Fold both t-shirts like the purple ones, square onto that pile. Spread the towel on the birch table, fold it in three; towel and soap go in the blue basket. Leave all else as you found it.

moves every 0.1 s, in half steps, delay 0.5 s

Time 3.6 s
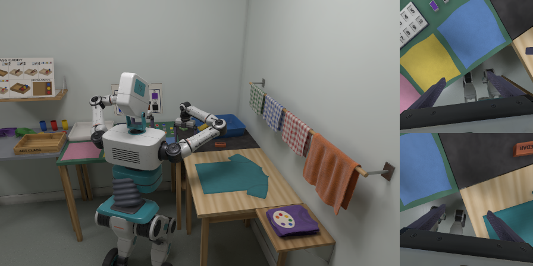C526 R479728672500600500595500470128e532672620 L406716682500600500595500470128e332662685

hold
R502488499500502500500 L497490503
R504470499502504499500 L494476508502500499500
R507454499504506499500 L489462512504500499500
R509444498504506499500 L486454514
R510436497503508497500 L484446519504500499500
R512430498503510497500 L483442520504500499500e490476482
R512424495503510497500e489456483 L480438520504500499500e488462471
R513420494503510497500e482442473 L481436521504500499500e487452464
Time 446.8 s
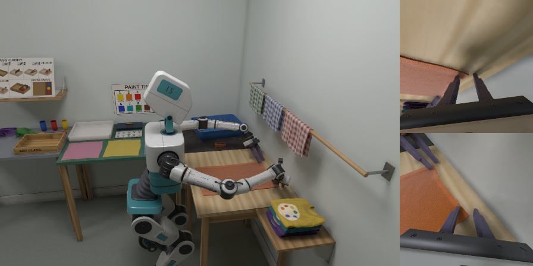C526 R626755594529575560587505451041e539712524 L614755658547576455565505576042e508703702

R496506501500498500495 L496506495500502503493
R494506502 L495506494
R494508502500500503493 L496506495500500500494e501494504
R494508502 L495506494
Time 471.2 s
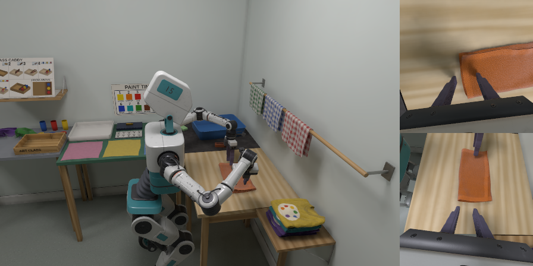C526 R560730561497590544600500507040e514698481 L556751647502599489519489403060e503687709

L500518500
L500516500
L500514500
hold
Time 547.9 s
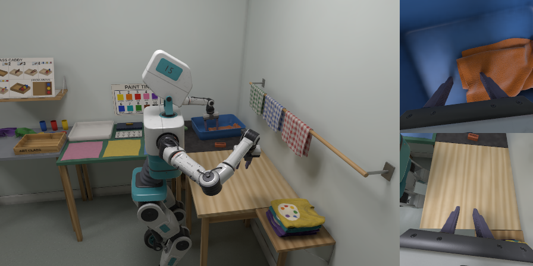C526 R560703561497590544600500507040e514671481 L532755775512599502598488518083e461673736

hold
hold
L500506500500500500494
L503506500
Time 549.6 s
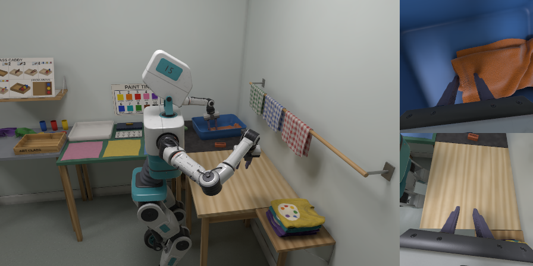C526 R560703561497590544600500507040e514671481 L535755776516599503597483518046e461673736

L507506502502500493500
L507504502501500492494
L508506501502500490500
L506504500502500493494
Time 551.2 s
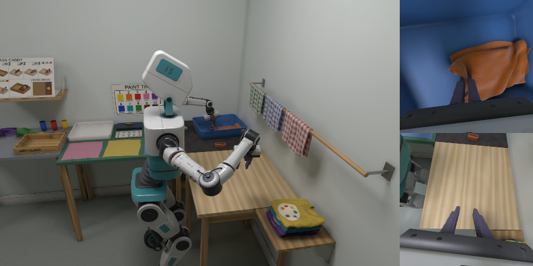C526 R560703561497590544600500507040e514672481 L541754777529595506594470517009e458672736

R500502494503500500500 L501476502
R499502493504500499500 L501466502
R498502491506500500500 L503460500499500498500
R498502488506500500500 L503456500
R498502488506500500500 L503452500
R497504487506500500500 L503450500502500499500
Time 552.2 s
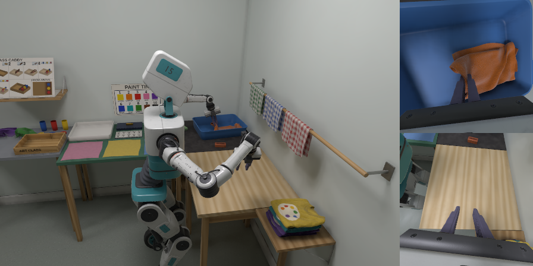C526 R559704558497588548600500507040e511672479 L541744777529595505594470517008e457670737

R497502484507500499503 L510438502502500493500
R497502484508500501500 L510436505502500493500
R497504484508500501500 L511436504499500493500
R497504484507500502500 L514434504499500493500
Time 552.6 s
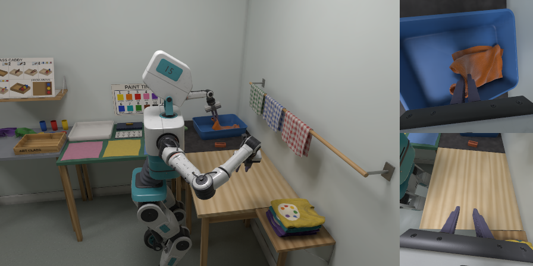C526 R559705555496585552600500507040e507673476 L542732777531595506593469517008e456668737

R495504485507500502500 L512432505502500493500
R497504484508500501500 L512430505503500492500e503476497
R497504484507500499500 L510428505502500490500
R497504484506500500500 L508428503501500492500
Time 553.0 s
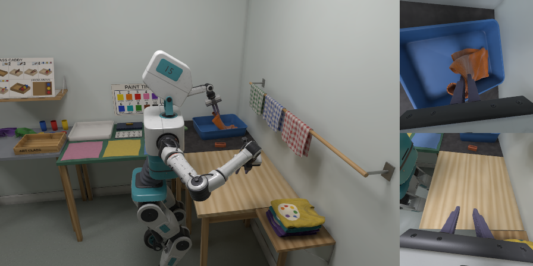C526 R558705552496582557600500507040e502672473 L544718778535593507592464517008e455665737

R497504487507500502500 L508428503502500493500
R498504486507500502500 L506424500503502492500
R497502487507500499500 L502418496502504490500
R497502487507500499500 L501412489502504490500
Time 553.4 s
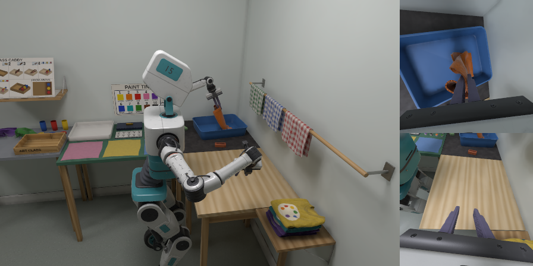C526 R557706548496578562600500507043e497672471 L547703779540591508590459517008e457661736

R497504487506500500503 L499408483502504490500
R498502488504500502500 L498412476502506490500
R498502491504500502500 L496424474501506492500
R498502491506500500500 L495446470502508493500e489482499
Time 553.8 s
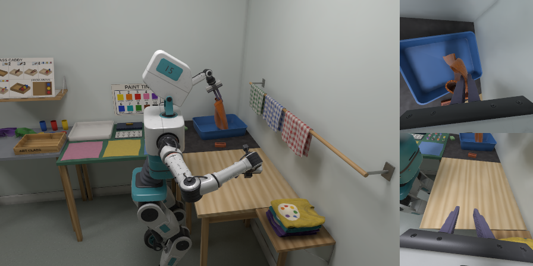C526 R557707545495575566600500508043e494671469 L548686779546589508587453515008e459656735

R499502493 L494466465505512496500
R499500496 L495478457507518499500
L497486444511524504500
L497492432511526507500
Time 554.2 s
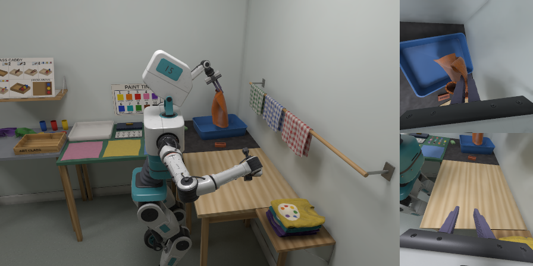C526 R556707543495572569600500507046e491670468 L547667775552585507584447511008e461651734

L496492422511526507500
L497492416511526507500
L497494413511526507500
L499496412509526508500
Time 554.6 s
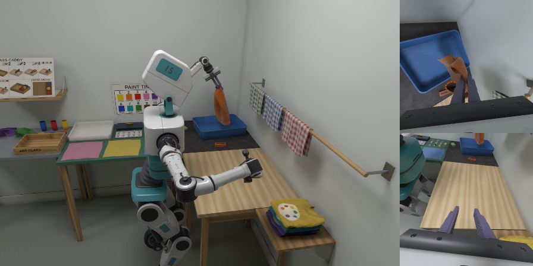C526 R556708542495571570600500507046e490670468 L546660766554584505584446500008e458649734

L499496412509526508500e506486495
L500498416511526507500
L499498422511524507500
R500500500 L500500429509524508500
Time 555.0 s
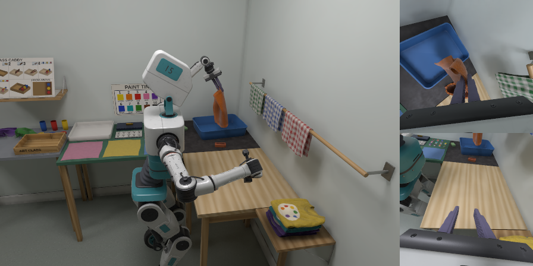C526 R556708542495571570600500507046e490670468 L546658749551586503584451479008e457650735

L501500433508526506500
L501502436508526506500
L499504440509524508500
L500504442511524507500
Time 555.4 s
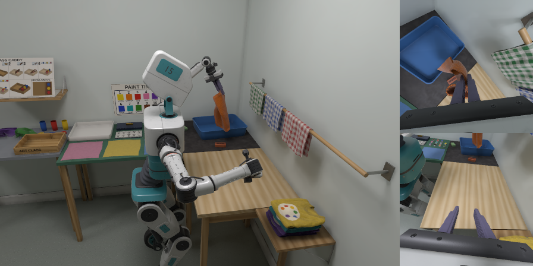C526 R556708541495571570600500507046e490670468 L545657730547588501581458459008e457648734

L500502445510524505500
L500504448508524506500e515482490
L501506449508524506500e515484490
L500504450508522506500
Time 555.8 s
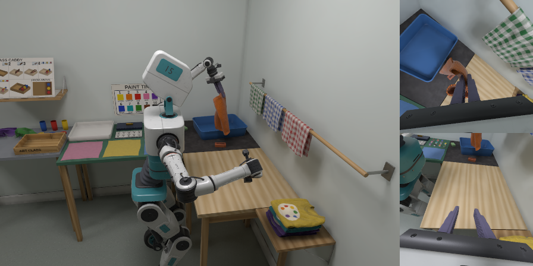C526 R556708542495571570600500507046e490670468 L545658715542591500574466442008e462646732

L500506450508522506500
L501506452508522503500
L501506455508522503500
L502506456508520506500
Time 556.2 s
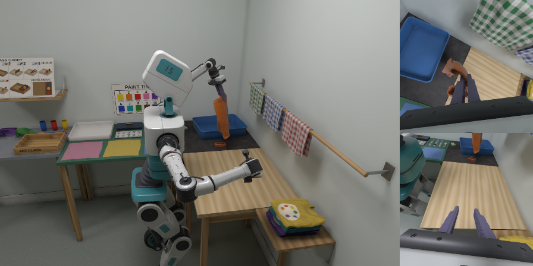C526 R556708542495571570600500507046e490670468 L545659703538593499564474427008e466643730

L503508458508520506500
L503508458507520505500
L502508459505518503500e514482486
L502508462507518505500e507474484
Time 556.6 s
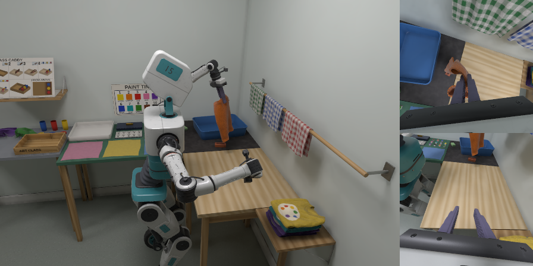C526 R556708542495571570600500507046e490670468 L545660692534594499551481416008e471641727

L502510462508516503500
L503514463507516505500
L504518468507514505500
L502518469507514505500
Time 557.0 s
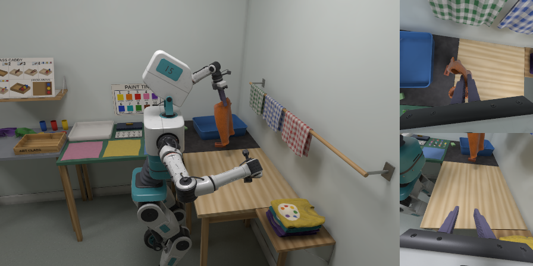C526 R556708542495571570600500507046e490670468 L546662683530595500539488409008e476638724

L501520470505514503500
L502520472505512503500
L503516476505510503500
L501510486
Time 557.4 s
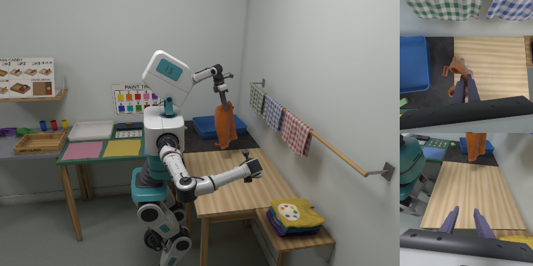C526 R556708541495571570600500507046e490670468 L546665675527596502528494404008e479635720

hold
L500500500500502500500
hold
hold
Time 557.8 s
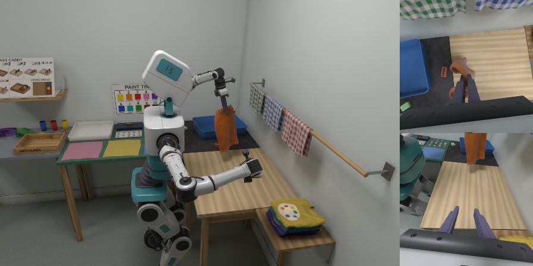C526 R556708542495571570600500507046e490670468 L547669668524597504520499402008e484634717

hold
hold
hold
hold
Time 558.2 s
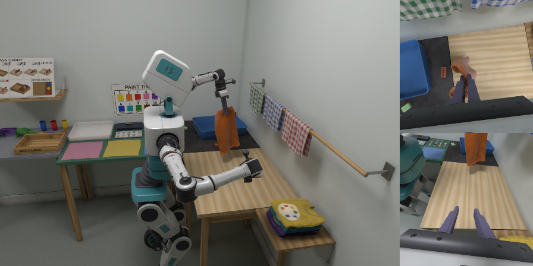C526 R556708542495571570600500507046e490670468 L547670667524597504518500402008e485634716

hold
hold
hold
hold
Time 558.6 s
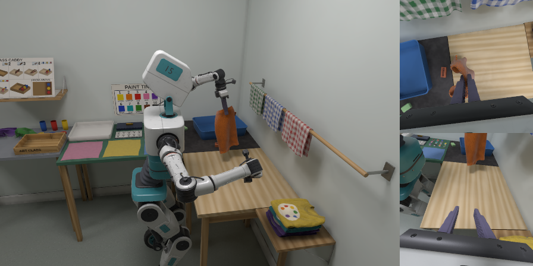C526 R556708542495571570600500507046e490670468 L547670667524597504518500402008e485634716

hold
hold
hold
hold
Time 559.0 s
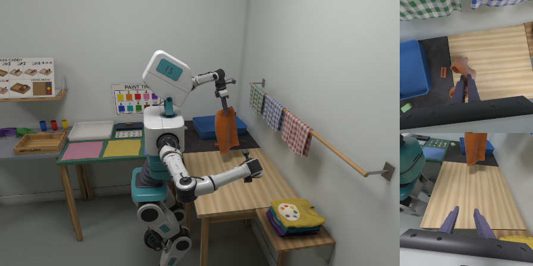C526 R556708542495571570600500507046e490670468 L547670667524597504518500402008e485634716

hold
hold
hold
hold
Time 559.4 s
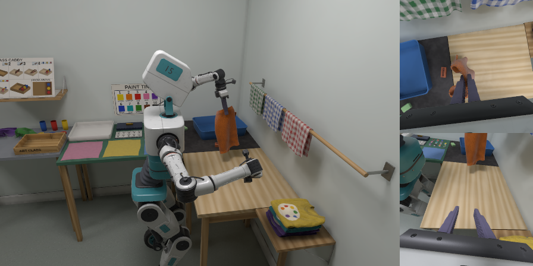C526 R556708542495571570600500507046e490670468 L547670667524597504518500402008e485634716

hold
hold
hold
hold
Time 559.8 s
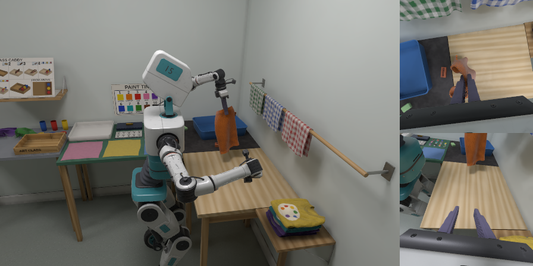C526 R556708542495571570600500507046e490670468 L547670667524597504518500402008e485634716

hold
hold
hold
hold
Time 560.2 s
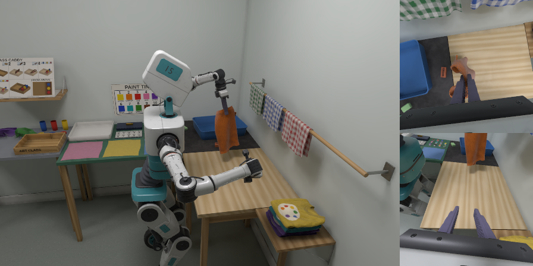C526 R556708542495571570600500507046e490670468 L547670667524597504518500402008e485634716

hold
hold
hold
hold
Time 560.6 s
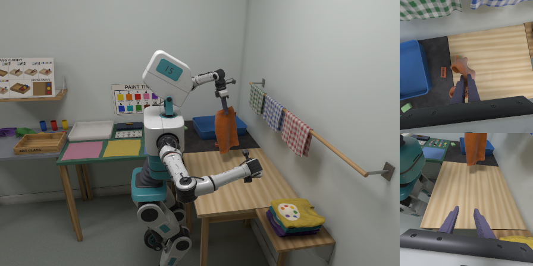C526 R556708542495571570600500507046e490670468 L547670667524597504518500402008e485634716

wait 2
L502514496501500502500
L502530490500500503500
L502538487498500504500
L503538485500500506500e509506498
L503540479500502506500
L503540476500502506500
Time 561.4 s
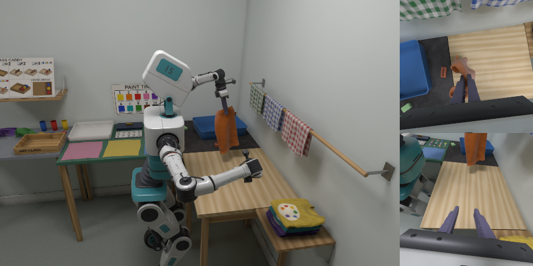C526 R556708542495571570600500507046e490670468 L547670667524597504518500402008e485634716

L505540472500500506500
L507538468500500506500
L509534461498500504500
L509532453498502504500
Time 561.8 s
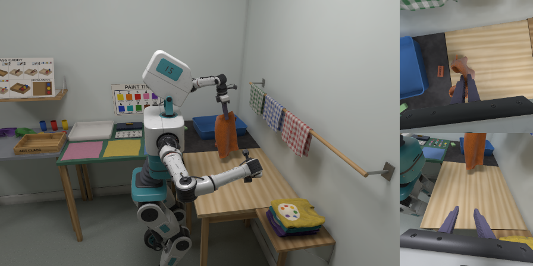C526 R556708542495571570600500507046e490670468 L548679664520598504518500402008e487636716

L510530447500502506500
L510530441500500506500
L510532441498500504500e533502459
L510536444498500504500e530504461
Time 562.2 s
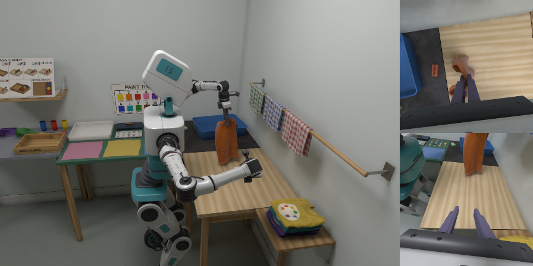C526 R556708542495571570600500507046e490670468 L549687657516599503518500402008e492639713

L511538446e531512463
L511542446498502501500e530512461
L510546447500502503500
L508546448500500503500
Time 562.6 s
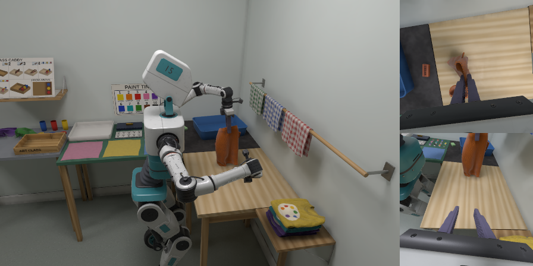C526 R556708541495571570600500507046e490670468 L551694645512599503518500402008e500640706

L508548448
L510548450498500501500
L510548450
L510548450498502501500
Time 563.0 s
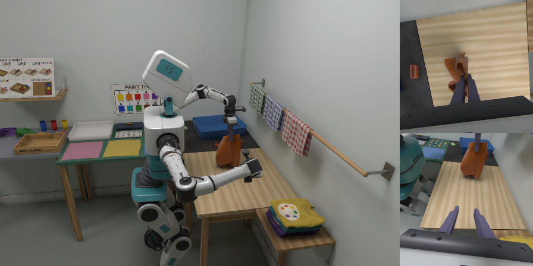C526 R556708542495571570600500507046e490670468 L553703633509600502518500402008e507642697

L510548450
L509546453
L509544453500500500500
L509544453e514518451
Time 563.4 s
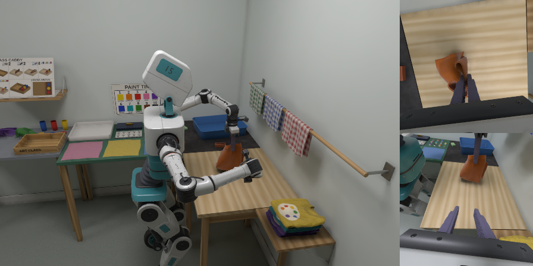C526 R556708542495571570600500507046e490670468 L555714622507600502518500402008e513647687

L508544454
L508542457
L508542459498500501500
L507540465
